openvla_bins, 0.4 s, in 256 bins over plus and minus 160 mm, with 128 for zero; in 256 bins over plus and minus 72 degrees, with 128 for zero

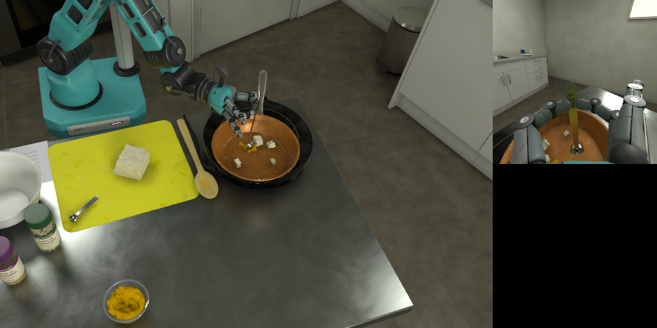R 24 -130 1206, 89 41 -20, -43 59 -68, 5, tips 0 -13 108, 19 77 116, 0 7 109, -19 80 114. Camera 2001, 9 -62 -78

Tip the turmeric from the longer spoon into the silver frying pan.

97 183 107 131 112 154 0 128 128 128 128 128 128 128 128 128 128 128 128
